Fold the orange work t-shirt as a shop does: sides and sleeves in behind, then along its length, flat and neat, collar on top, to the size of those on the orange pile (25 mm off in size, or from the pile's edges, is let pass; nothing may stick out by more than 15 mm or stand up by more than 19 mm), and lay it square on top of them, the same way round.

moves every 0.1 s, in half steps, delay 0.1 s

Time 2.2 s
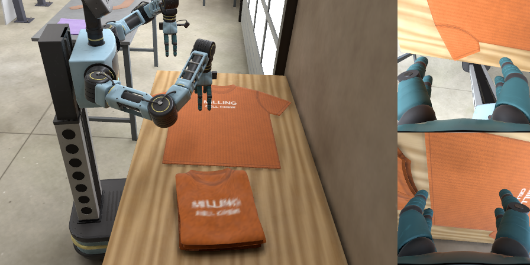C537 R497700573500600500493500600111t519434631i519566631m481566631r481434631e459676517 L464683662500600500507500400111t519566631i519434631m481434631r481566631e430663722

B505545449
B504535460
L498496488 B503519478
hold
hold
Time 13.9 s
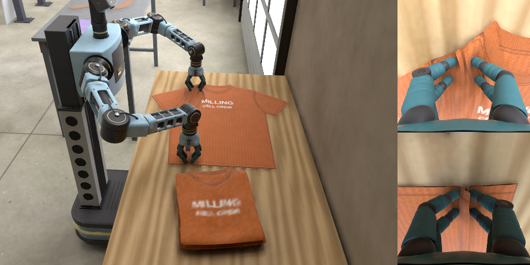C537 R486754542500600500400500505012t519487631i519515631m481517631r481485631e422685502 L493754691500600500600500495021t518518631i519482631m481472631r481528631e435682737

Rt500506500i500494500m500494500r500506500 Lt500495500i500506500
Rt500506500i500494500m500494500r500506500 Lt500495500i500506500
Rt500506500i500494500m500494500r500506500 Lt500495500i500506500
Rt500501499i500493499m500494499r500506499 Lt500495499i500506499
Rt500501499i500498499m500493499r500507499 Lt500494499i500507499
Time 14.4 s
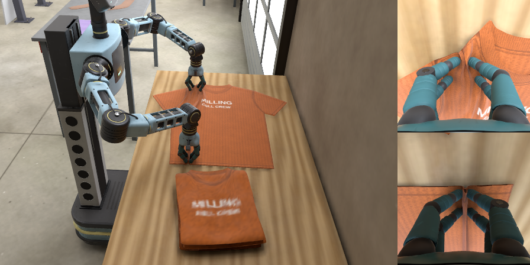C537 R486754542500600500400500505003t519493633i519511632m481511632r481492632e422685502 L493754691500600500600500495010t518513631i519487632m481472631r481528631e435682737

Rm500493499r500507499
Rt500507497i500490496m500491496r500509496 Lt500495500i500506499
Rt500519490i500472485m500474485r500526484 Lt500494497i500511495m500510498r500490498
Rt500528482i500459470m500460470r500539469 Lt500482491i500528484m500529490r500471490
Rt500532478i500456463m500456463r500542462 Lt500472482i500541469m500543477r500456477
Lt500470480i500543464m500539475r500461475
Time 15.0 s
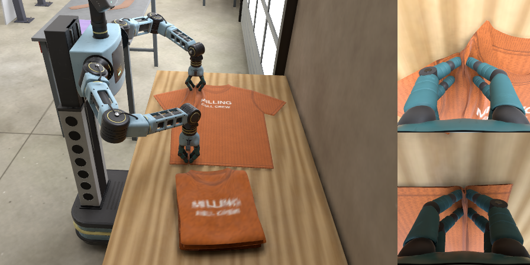C537 R486754542500600500400500505000t518493631i519509632m481510632r481493632e422685502 L493754691500600500600500495003t518510631i519490631m481481629r481520629e435682737

Lt500469480i500543465m500528482r500472482
Rm500457464
hold
Lm500528481r500472481
hold
R498504500
hold
hold
L500502502
hold
hold
L498504500
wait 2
R500498498 L500496502
R500490498 L500490502
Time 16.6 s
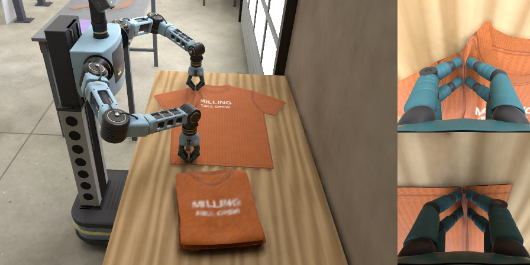C537 R486754542500600500400500505000t518493631i519509631m481510632r481494632e422685502 L493754691500600500600500495001t518509630i519492631m481492626r481509626e435682737

R502478498 L502476502
R504464498 L504464502
R508454496 L506454502
R510450496 L510450502
R514448498 L514448502
